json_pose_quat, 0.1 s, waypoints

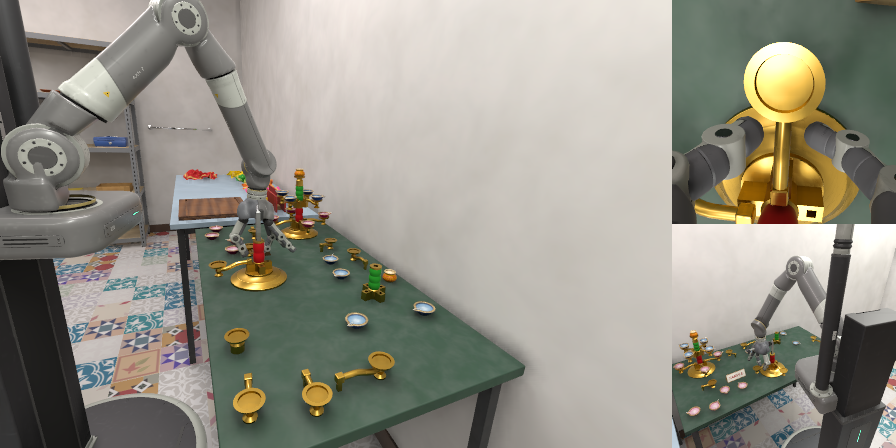R 436 254 65, -9 1 -100, 96 27 -8, 30, tips 0 -27 176, 30 116 165, 0 25 178, -30 123 158. Base. Camera 493 -761 455, 20 94 -28, 98 -19 5
{"arm": {"position": [0.436, 0.254, 0.065], "rotation": [0.038, -0.604, -0.796, 0.022], "gripper": 0.030, "thumb": [0.000, -0.027, 0.176], "index": [0.030, 0.116, 0.165], "middle": [0.000, 0.025, 0.178], "ring": [-0.030, 0.123, 0.158]}, "base": [0.000, 0.000, 0.000]}

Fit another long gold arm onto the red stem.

{"arm": {"position": [0.437, 0.254, 0.086], "gripper": 0.029, "index": [0.030, 0.123, 0.159], "ring": [-0.030, 0.126, 0.156]}}
